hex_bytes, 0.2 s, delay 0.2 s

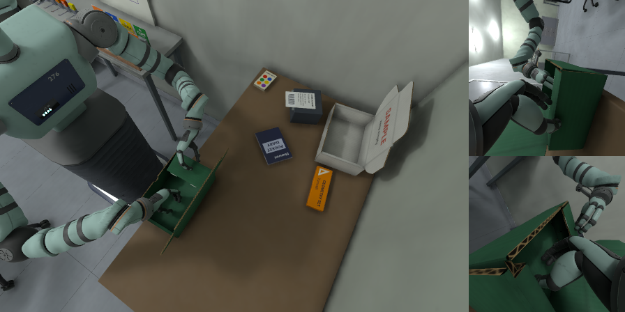R -198 778 186, 36 93 -12, 46 -6 88, 28, tips 12 19 104, 18 59 105, 4 60 106. L -132 718 313, 33 77 -55, 62 26 74, 29, tips 12 -18 104, 17 -60 105, 3 -60 105. Base. Camera 1574, 1 90 43, 100 -1 0

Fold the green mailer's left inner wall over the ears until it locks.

800800800800800800A6580E7FF80380080080080080080083881385F71C80A813B6A8008008007FD80F8007F981F801800800800
